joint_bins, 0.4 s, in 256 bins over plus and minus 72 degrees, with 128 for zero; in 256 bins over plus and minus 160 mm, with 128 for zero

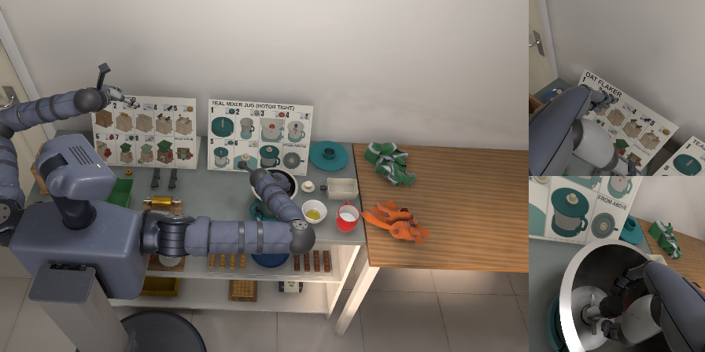R joints 46 88 -66 113 42 -61 81, 460 -493 123, 0 0 -100, 78 -62 0, 39, tips 15 20 124, 23 73 126, 6 73 125, -10 40 66, -21 39 60. L joints 98 27 -70 111 -126 98 -37, 569 25 450, 47 -59 -66, -67 -72 17, 96, tips 15 12 123, 21 -106 124, 4 -106 125, -13 -107 122, -28 -104 102. Torso joints 792. Base. Camera -535 -444 1460, 63 0 -78, 5 -100 5

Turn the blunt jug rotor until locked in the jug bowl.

125 136 128 122 151 163 75 102 128 128 128 128 128 128 128 128 128 128 128 128 128 128 128 128 128 128 128 128 128 128 255 128 128 128 128 128 128 128 128 128 128 128 128 128 128 128 128 128 128 128
